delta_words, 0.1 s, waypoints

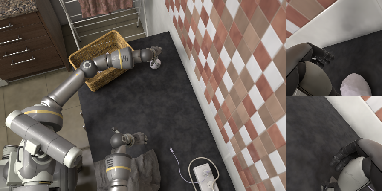R -59 1420 405, 0 100 0, 90 0 44, 28, tips 13 19 104, 18 60 106, 3 60 105, -10 60 103, -23 61 92. L 49 1425 909, -2 100 9, -56 6 -82, 81, tips 13 11 103, 18 -89 104, 3 -89 106, -11 -90 103, -24 -88 86. Camera 1529, -2 91 42, 100 2 0

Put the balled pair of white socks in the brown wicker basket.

R right 0 tipaway 0 open 1t500499500i500500499m500500501r500500500l499500500 L left 1 down 22 away 1 cw 1 close 2t500495501i500504501m500505500r500505500l501503502
